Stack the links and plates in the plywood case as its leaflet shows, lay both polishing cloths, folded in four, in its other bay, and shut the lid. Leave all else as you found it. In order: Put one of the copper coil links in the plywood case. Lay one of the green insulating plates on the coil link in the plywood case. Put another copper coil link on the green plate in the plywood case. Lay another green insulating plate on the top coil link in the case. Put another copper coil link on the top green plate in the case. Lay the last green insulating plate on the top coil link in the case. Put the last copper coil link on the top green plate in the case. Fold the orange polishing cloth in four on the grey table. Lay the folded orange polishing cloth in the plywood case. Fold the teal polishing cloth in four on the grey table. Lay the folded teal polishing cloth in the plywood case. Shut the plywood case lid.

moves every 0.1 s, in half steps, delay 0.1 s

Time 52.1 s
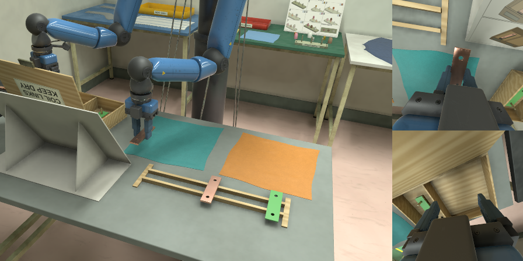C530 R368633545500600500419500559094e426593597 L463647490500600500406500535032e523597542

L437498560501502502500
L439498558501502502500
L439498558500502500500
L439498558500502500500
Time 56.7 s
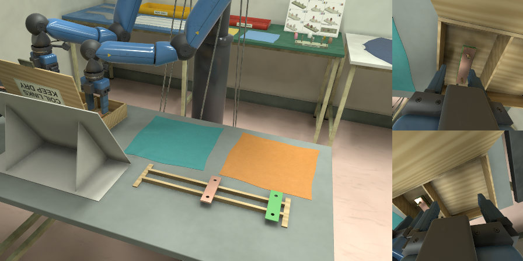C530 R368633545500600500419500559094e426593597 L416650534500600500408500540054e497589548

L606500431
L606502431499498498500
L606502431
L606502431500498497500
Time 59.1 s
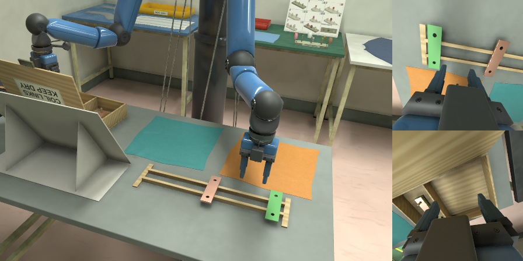C530 R368633545500600500419500559094e426593597 L553649438499600500405499531054e544591518

L552534466
L536528475
L519516488
L505504496499500498500
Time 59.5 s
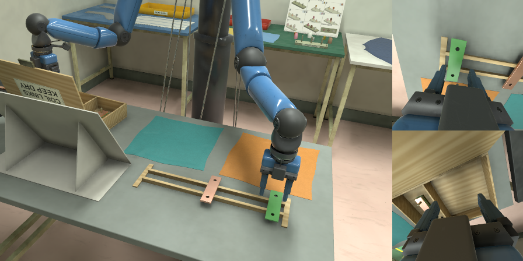C530 R368633545500600500419500559094e426593597 L565656430499600500405499531054e549585508

L500500500
hold
hold
L501516494
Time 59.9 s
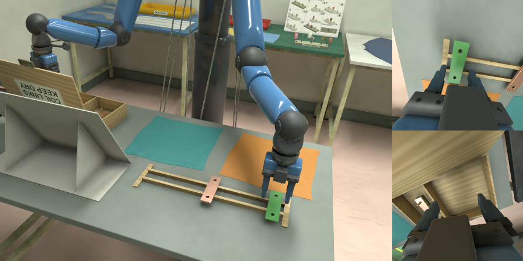C530 R368633545500600500419500559094e426593597 L566657430500600499405500531054e550585507

L502532489
L500532490
L500526497
L500514500
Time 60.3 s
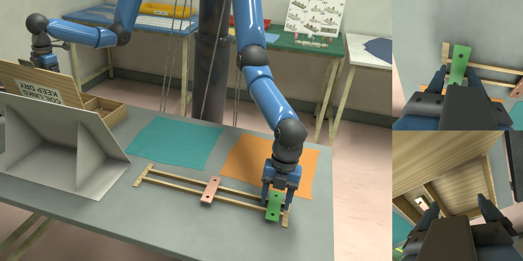C530 R368633545500600500419500559094e426593597 L566662428500600500405500531054e550583504

L500502500500500500500
hold
L498498501500500500473
hold
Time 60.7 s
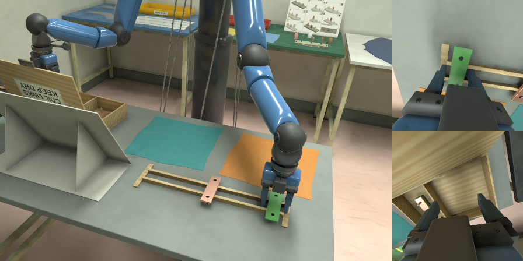C530 R368633545500600500419500559094e426593597 L566664428500600500405500531054e550582503

L501500502
hold
hold
hold
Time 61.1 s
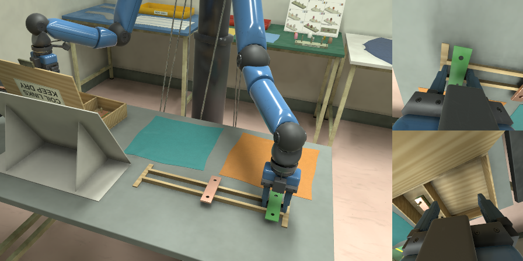C530 R368633545500600500419500559094e426593597 L566664428500600500405500531047e550582503

L500500500
hold
L500496500
L500476500
L497454502
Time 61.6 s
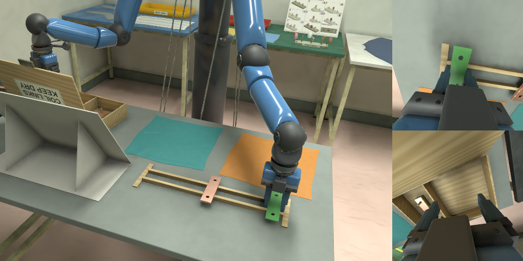C530 R368633545500600500419500559094e426593597 L566663428500600500405500531035e550582503

L483434510
L467428522
L449448536502502499500
L436474545
